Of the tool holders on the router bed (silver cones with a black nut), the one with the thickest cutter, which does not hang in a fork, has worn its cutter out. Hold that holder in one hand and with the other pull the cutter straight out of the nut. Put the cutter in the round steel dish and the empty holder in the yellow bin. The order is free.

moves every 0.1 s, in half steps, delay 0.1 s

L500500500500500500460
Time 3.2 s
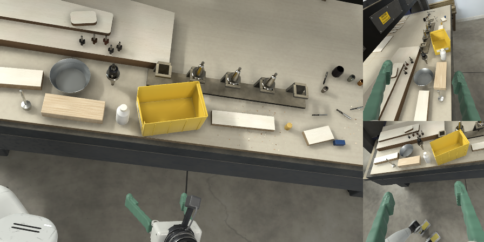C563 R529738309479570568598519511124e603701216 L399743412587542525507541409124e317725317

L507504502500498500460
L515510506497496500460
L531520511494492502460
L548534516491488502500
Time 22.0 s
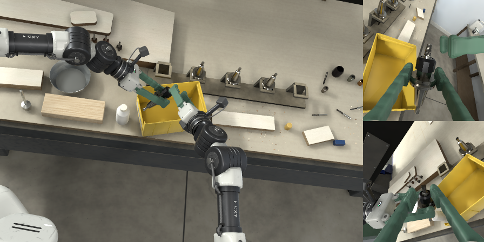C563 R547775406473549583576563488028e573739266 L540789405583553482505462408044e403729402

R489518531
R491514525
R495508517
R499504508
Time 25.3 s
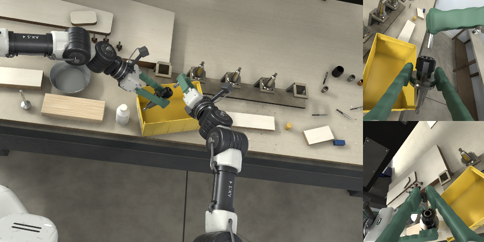C563 R551772415474549583577563487009e565732275 L540789405583553482505462408044e404729402

R505488481494504499500 L507502505502498506500
R507480464489506499500 L511508507504498512500
R506474447484506500500 L517512512508496519500
R505472429484506500500 L522518515510494525500
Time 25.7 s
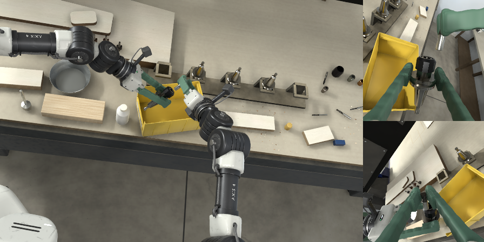C563 R552769410477554581577561481009e571730271 L542791407579559485508465407044e409727403

R499476419486506498500 L526522520512494528500
R493480411489504499500 L527524522512492531500
R489482409490502500500 L527524525512492531500
R489486412490502500500 L526522523513492533500
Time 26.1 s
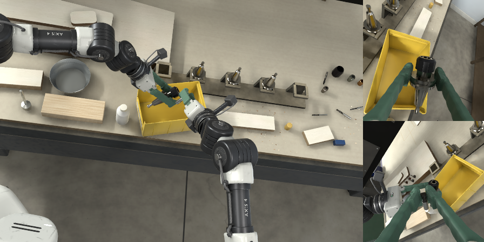C563 R552764392481561577576559472009e582730259 L548796411566575494519475405044e427722402

R489488422490502500500 L526524523515492532500
R491490443 L527522522514492530500
R494494464496500501500 L525522521514492530500
R498498484 L521518519511494527500
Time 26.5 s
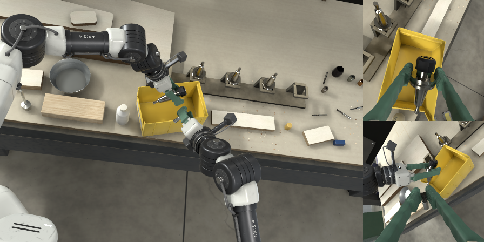C563 R550761378483564575576557468009e587730253 L554802416547588504528489405044e449717396

L518514516510494523500
R497500500 L511510511508496517500
L506504508506498511500
R499498498
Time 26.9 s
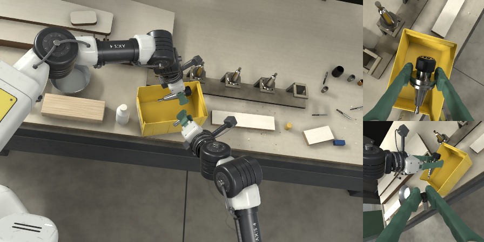C563 R550761377482565574576557468009e587729253 L557805420533594511532500405044e464715389

hold
hold
hold
hold
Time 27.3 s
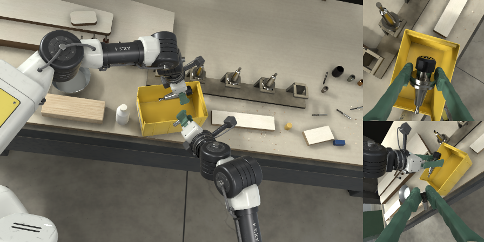C563 R550761377483565574576557468009e588729252 L557806420532594512532501405044e464715388

hold
R497498500 L499496498
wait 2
R499500498 L500496500
hold
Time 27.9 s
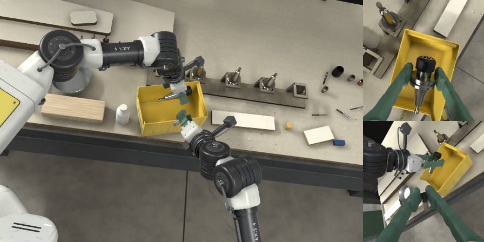C563 R550761377482565574576557468009e587729253 L557806420532594512532501405044e464715389

L500498500
L499512498
L499530498
L499558498
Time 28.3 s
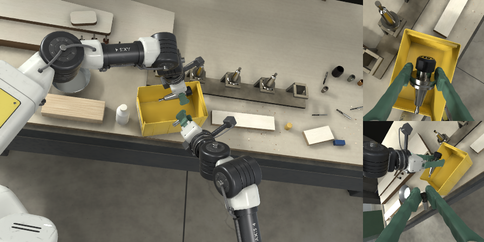C563 R550761377483565574576557468009e587729253 L557809420532594512532501405044e465717388

L499582498
L499598498
L499598498500500500500
L499584498
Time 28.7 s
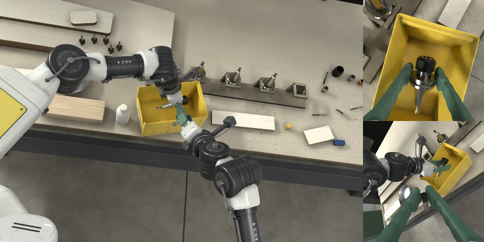C563 R550761377483565574576557468009e587729253 L557829420532594511532500405044e468729385

L500568497
L499548498
L499534498
L500520500
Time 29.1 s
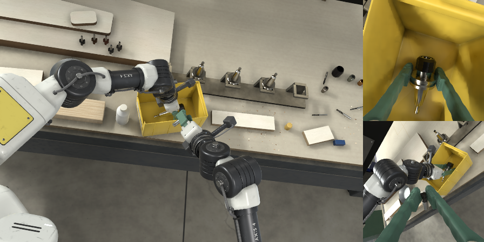C563 R550761377483565574576557468009e587729253 L557840420532594511532500405044e471736381

L502514499500500500524
hold
hold
hold
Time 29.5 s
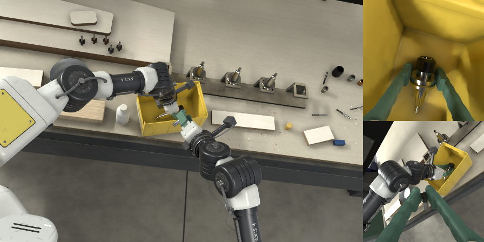C563 R550761377482565574576557468009e587729253 L557843419532594511532500405056e472739380

hold
hold
hold
hold
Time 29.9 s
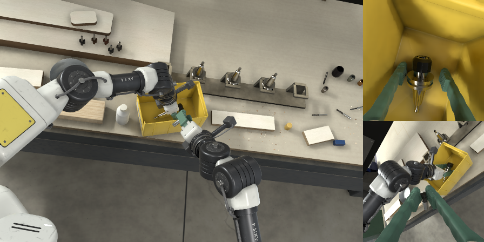C563 R550761377482565574576557468009e587729253 L557843420532594511532500405068e472739380

hold
hold
hold
L500488500
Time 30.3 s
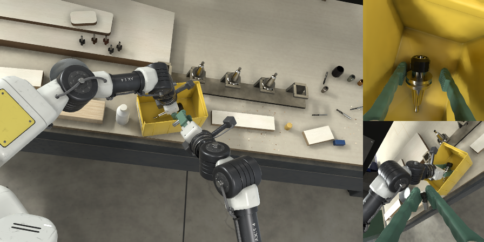C563 R550761377483565574576557468009e587729253 L557843420532594511532500405068e472739380

L500474500
L500450500
R500500500500502500500 L499432498
L494412499499500498500
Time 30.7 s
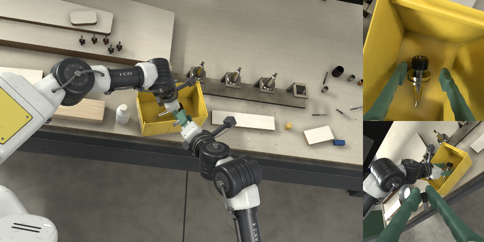C563 R550761377483565574575557468009e587729253 L557833420532594511532500405068e469732384

L489402496496500495460
L484396492497500490500e433436548
L473400488497500487500e419446549
L461406483494500482500e394474550
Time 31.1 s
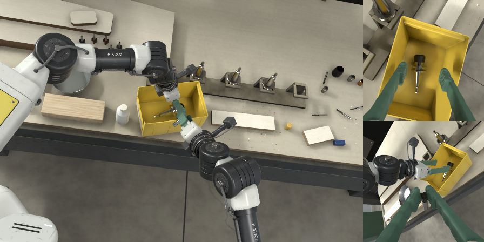C563 R550761377483565574575557467009e587729253 L554812418538592511533497406057e455720394

L452408482491500476500e375492548
R496502508 L444414481490500472500
R495504519 L440414479491500466500
R492512535 L434420478490500465500
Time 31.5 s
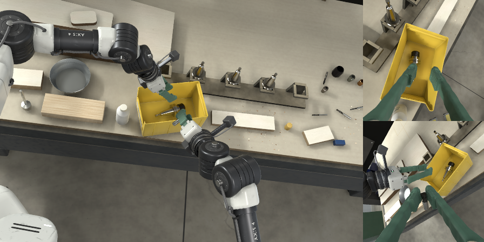C563 R549761379483565574575557467009e586729254 L542793413556582507532486406028e426719403

R490514551 L433420477490502465500
R485518568 L433422477490502465500
R484522576 L436424477490502465500
R482522580 L449436481490500467500
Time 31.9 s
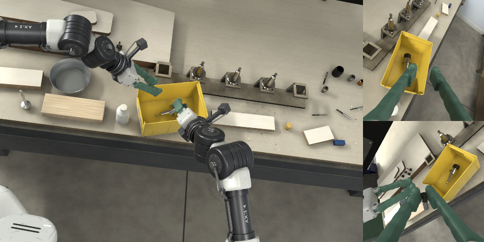C563 R546766392482565574575557467009e578728264 L528776408575566502526473407028e395720402

R484522579 L469452484492500473500
R486520572 L493476488495502481500
R490518561 L509496493496502488500
R494512543 L516506498
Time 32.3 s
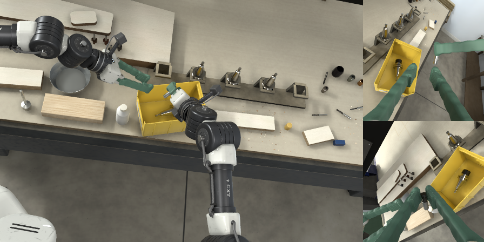C563 R543770407482565574575557467009e564725276 L525769406584554500522466408028e385722399

R495506527 L517510499
R499502511
hold
hold
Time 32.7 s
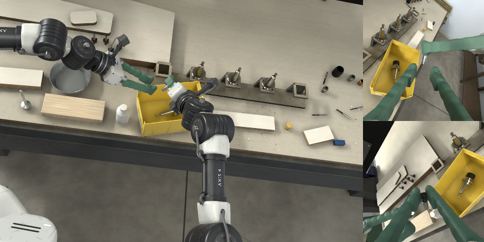C563 R542771411483565574575557467009e560724279 L527771406584554499521465409028e386723400

hold
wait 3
R503500500
hold
hold
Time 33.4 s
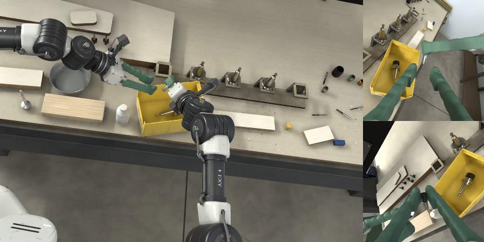C563 R543771411483565574575557467009e560724279 L527771406584554499521466409028e386723400

hold
L506504501
L513508500
L523512500500500497500
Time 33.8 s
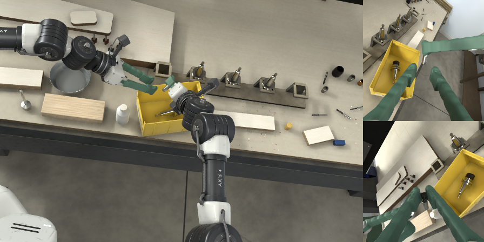C563 R543771411483565574575557467009e560724279 L528772406584554499521466409028e388723400

L530516499e528506506
L533520500e532502508
L533516500e533506507
L526514500
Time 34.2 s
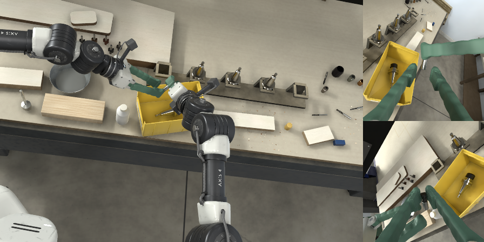C563 R543771411483565574575557467009e560725279 L535775406585553499521465409028e394724401

L520512499
L514510499
L508506501
L503502500
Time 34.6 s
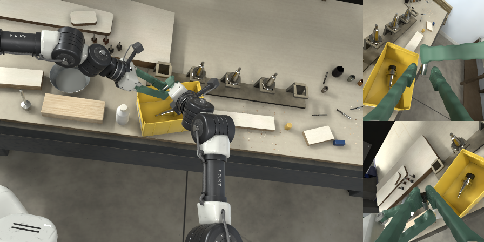C563 R543771411483565574575557467009e560724279 L538777406585553499521465409028e397726402

hold
L499500498500500500472
L500500500
hold
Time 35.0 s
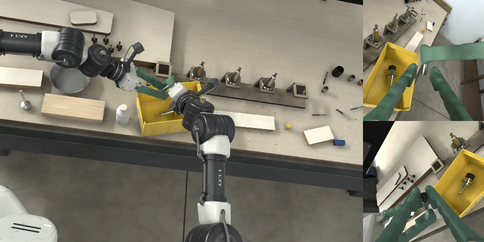C563 R543771411483565574575557467009e560724279 L539777406585553499521465409018e397726402

hold
hold
hold
hold
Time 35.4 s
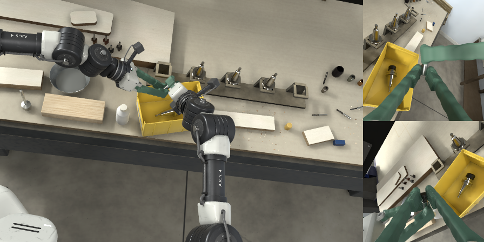C563 R543771411483565574575557468009e561725279 L539777406585553499521465409009e398726402

hold
R500500500500500500524
hold
hold
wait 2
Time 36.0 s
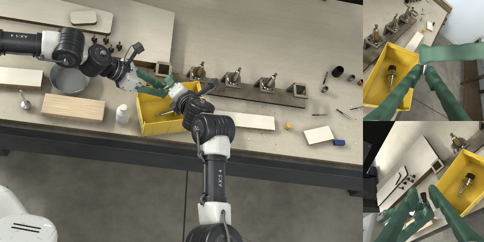C563 R543771411483565574575557468034e561725279 L539777406585553499521465409009e398726402

hold
R500496497
R501490489
R506482475499500498500 L494502502501500502500
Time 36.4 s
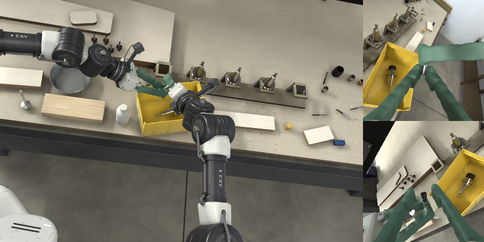C563 R543770410483565574575557467034e562725278 L539777406585553499521465409009e398726402

R509476463499498496500 L487506506501498504500
R511468453499494493526 L472514512499494508500
R512468442498490488500 L454522519496488514500
R514470438496484482500 L436530528494484518500
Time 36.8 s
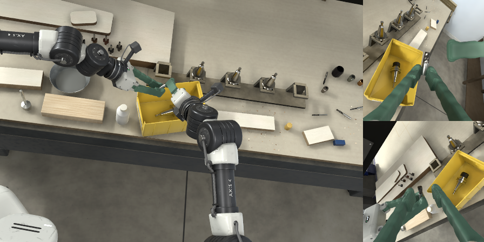C563 R545764400484566574580553470045e571723271 L533780408582558503527466410009e394725401

R514476438497480477500 L422538534493482523500
R514478438497480474500 L413542538493482526500
R514484438496480475500 L410544538494480528500
R514484443496480475500 L412544537492480529500
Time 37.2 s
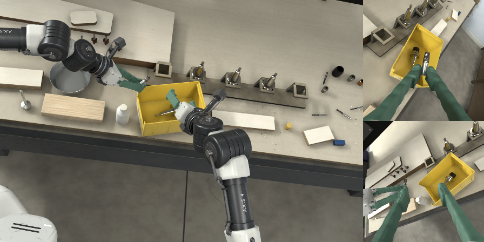C563 R548759387486570570591537481060e580719263 L515789416569571510545468417009e387723400

R512486450497482480500 L410544538492480529500e485484497
R509488463496486485500 L410544541492480529500e485484497
R506494475497490490500 L411542540493480526500e490490497
R503498488 L410544538494480528500
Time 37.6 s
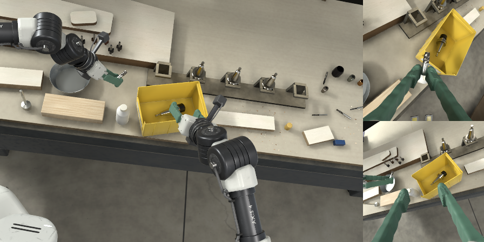C563 R550757378488572568596525491060e584715258 L495798424552584514563474427009e383720399

R501500494499498498500 L409544536494480528500
L409542536492480529500
L410542538492478529500
L412542537494478528500
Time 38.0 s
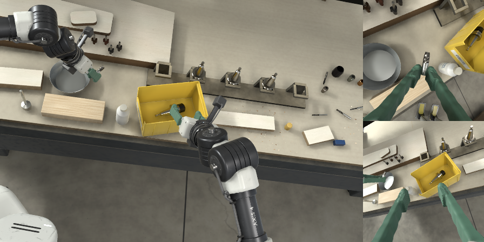C563 R550757377488573568597524491060e584714258 L476807432532593516577484438009e383720399

L410544535494480528500
L416540533494482525500
L428532529495484522500e517500505
L446524522495488517500e514496504
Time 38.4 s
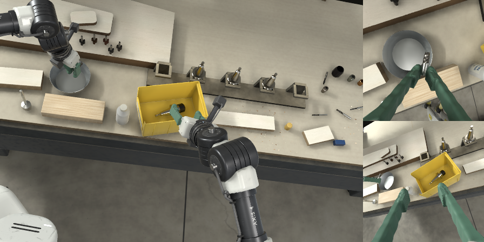C563 R550757378488573568597524491060e584714258 L460815438515598514586495449009e384721399

L464516516497492512500
L479510509499494508500
L492502503
hold
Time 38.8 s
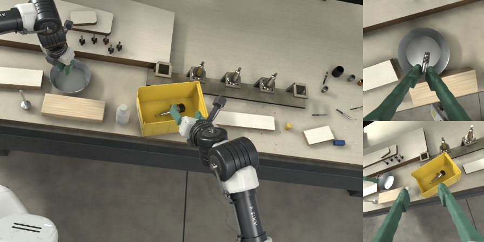C563 R550757378488573568597524491060e584714258 L453818441506599513589501454009e387721400

hold
hold
L501514502
L501532502
L501560504
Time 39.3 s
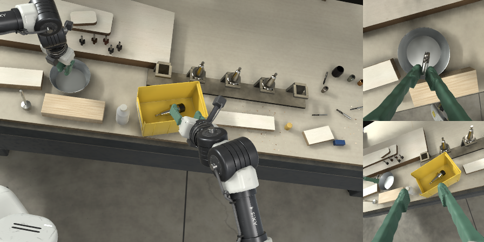C563 R550757377488573568597524491060e584715258 L453820441506599513589501454009e388722400

L502580509500500497500
L502586509
L502576506
R500500500 L500558503
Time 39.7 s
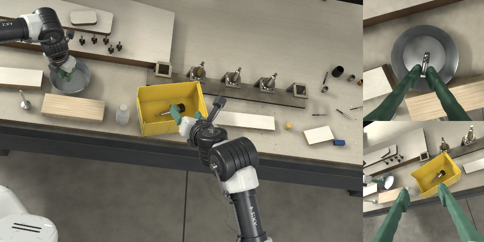C563 R550757378488573568597524491060e584714258 L453837443506599512589500454009e392729400

L501540502
L500522500
L500512500500500500526
L500506500
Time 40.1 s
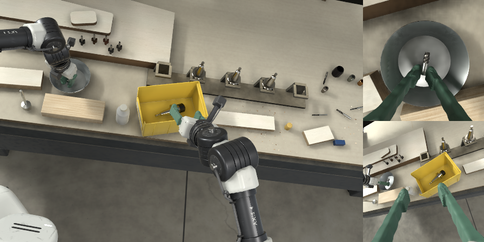C563 R550757378488573568597524491060e584714258 L453845443507599513589500454009e394732400

hold
hold
hold
hold
